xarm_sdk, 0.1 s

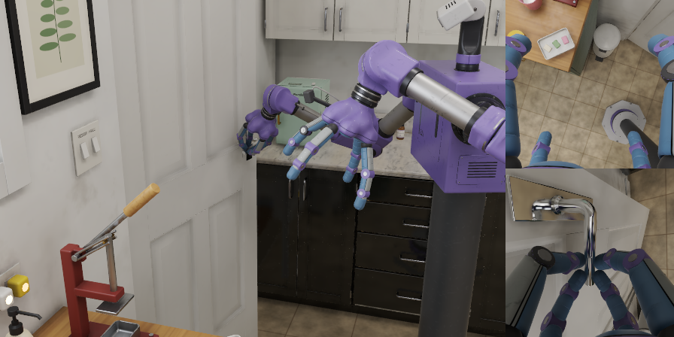R 622 -557 1015, 38 -42 -83, -13 86 -49, 19, tips 0 -21 178, 19 2 177, 1 18 176, -18 -2 176. L 468 405 1262, 44 0 -90, 63 -72 31, 195, tips 0 110 179, 110 0 179, 0 -110 179, -110 0 179. Camera 639 1608 1716, -1 -94 -34, -100 2 -1
right.set_servo_cartesian([621.7, -557.1, 1015.3, -149.2, 15.6, -162.3])
right.set_gripper_position(84)
right.move_thumb(0.0, -21.1, 177.7)
right.move_index(19.0, 2.0, 176.7)
right.move_middle(1.4, 17.7, 176.0)
right.move_ring(-17.6, -2.0, 176.0)
left.set_servo_cartesian([468.1, 405.3, 1261.9, 161.2, -18.1, 47.1])
left.set_gripper_position(850)
left.move_thumb(0.0, 109.8, 178.8)
left.move_index(109.9, 0.0, 178.8)
left.move_middle(0.0, -109.9, 178.8)
left.move_ring(-109.9, 0.0, 178.8)

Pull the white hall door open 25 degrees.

right.set_servo_cartesian([593.7, -530.4, 1019.3, -152.5, 17.9, -166.7])
right.set_gripper_position(19)
right.move_thumb(1.0, -10.0, 171.6)
right.move_index(9.5, -8.1, 170.7)
right.move_middle(-6.6, 12.7, 172.9)
right.move_ring(-12.2, 7.2, 173.2)
left.set_servo_cartesian([467.7, 405.7, 1261.7, 161.3, -18.1, 47.1])
